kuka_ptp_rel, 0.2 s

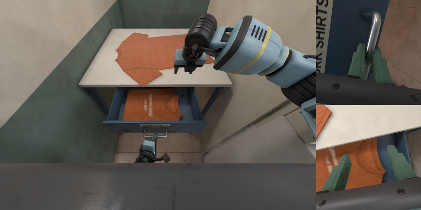R joints 112 28 -79 95 -116 89 -116, 607 -120 278, 43 0 -90, 0 -100 1, 60. L joints 30 22 -67 119 -39 -64 -20, 378 10 38, 84 -26 -48, -49 -1 -87, 12. Torso joints 411. Base. Head 0 54. Camera 182 0 596, 58 0 -81, 0 -100 0

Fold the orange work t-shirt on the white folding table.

R: PTP_REL {A1 0.03, A2 0.06, A3 0.01, A4 0.18, A5 0.00, A6 0.06, A7 0.11}
L: PTP_REL {A1 2.31, A2 -0.62, A3 1.41, A4 -1.95, A5 2.86, A6 1.15, A7 -0.77}
L: GRIP(0.2)
